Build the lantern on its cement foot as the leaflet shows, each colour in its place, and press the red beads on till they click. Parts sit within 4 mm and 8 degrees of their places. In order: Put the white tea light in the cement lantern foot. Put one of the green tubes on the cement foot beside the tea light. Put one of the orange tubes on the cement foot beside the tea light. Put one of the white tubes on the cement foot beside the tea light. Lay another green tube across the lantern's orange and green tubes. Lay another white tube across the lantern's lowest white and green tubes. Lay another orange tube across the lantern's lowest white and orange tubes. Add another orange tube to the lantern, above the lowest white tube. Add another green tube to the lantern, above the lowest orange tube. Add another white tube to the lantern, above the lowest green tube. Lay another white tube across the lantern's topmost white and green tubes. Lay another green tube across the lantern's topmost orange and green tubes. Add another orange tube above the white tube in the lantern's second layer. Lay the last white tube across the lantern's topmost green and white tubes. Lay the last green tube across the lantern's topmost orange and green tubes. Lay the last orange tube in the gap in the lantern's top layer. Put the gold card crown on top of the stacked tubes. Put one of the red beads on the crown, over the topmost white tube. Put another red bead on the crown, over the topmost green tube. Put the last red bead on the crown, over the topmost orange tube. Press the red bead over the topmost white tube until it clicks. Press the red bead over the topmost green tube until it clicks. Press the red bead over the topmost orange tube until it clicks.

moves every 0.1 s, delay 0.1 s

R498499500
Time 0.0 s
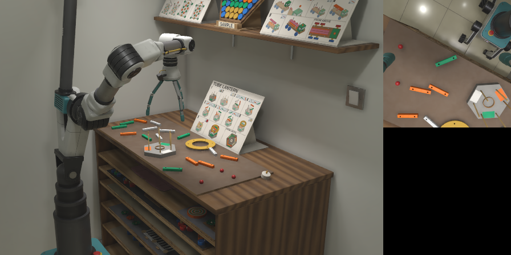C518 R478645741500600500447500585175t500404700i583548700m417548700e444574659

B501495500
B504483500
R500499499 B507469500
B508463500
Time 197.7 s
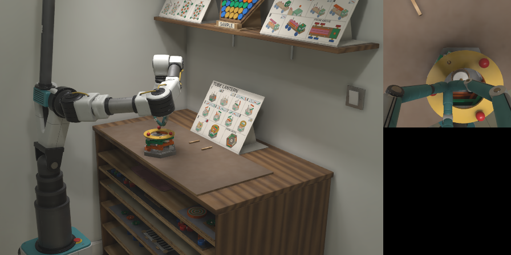C518 R463678808500600500460500409000t500496699i506504699m496504701e468626723

R493513508t500504498
R497513502
R498512500t500505498
R499515500t500508497i491495497m510493496
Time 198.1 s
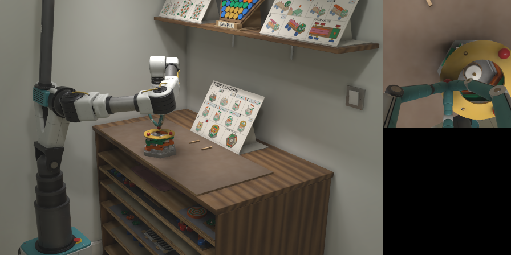C518 R459681813500600500459500409000t500496699i506504699m496504700e469627727

R500515500
R500513500t500508498
R500507500
R500500500t500509498
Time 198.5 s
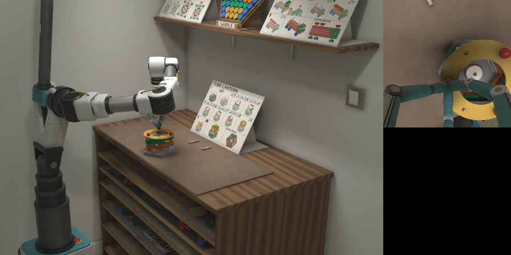C518 R459681813501600501459501409000t500496698i506504698m496505699e469627727

R500493500
R499488500
R499487500m511491496
Rt500509497i490493496m512491495
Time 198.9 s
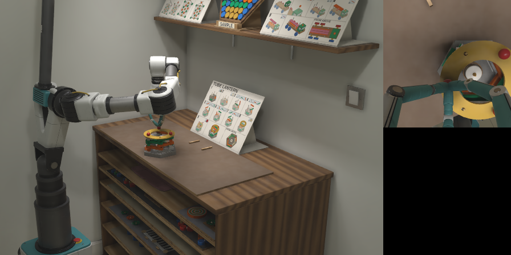C518 R460680813500600500459500409000t500497699i506504699m496505700e469627728

Rt500510496i489493495m513490494
R498498500t500511496i487492495m515489493
Rt500512495i486491494m516489492
Rt500514494i485491493m517488491
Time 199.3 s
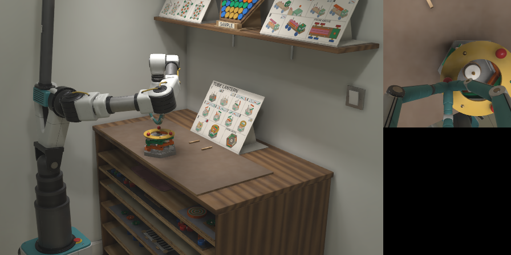C518 R460678813500600500460500409000t500497699i505503699m496504700e469626728

Rt500515494i483490492m518487490
R499497500t500511496i488493495m514490493
R498487500t500500498i497498497m504496496
R497475500t500480500i514508500m485507499
R493461497t500470500i525515501m473514500e497482500
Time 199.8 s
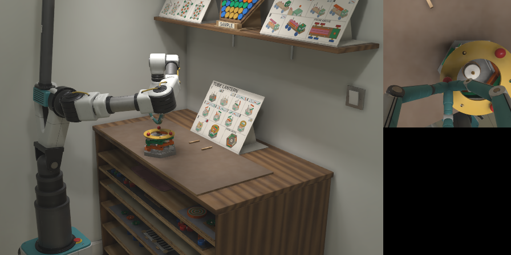C518 R460677813500600500460500409000t500496699i506503699m496504700e469626728

R487453493t500472501i524514502m474515501
R478450487m486508500e491470491
R471454482t500496500e488467486
R469462481i501500500m499500500e488472485
